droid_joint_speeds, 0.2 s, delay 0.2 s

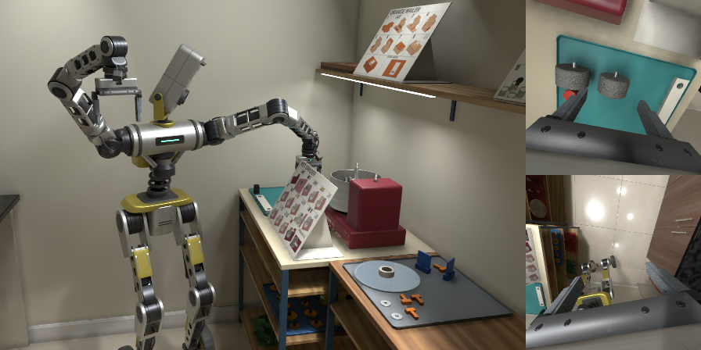R joints -22 147 46 70 -42 112 -156, 402 -280 517, 0 0 -100, 0 -100 0, 110. L joints 119 32 108 92 63 59 -133, 185 637 130, 0 0 -100, -36 -93 0, 88. Torso joints 417. Base. Camera 1807 -692 749, -80 53 -27, 55 84 2

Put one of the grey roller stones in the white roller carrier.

[0.00, -0.01, 0.00, 0.00, 0.00, 0.00, -0.01, 0.00, -0.15, 0.16, 0.27, -0.06, 0.10, -0.21, -0.07, 0.20, 0.000, 0.000, 0.000, 0.00]
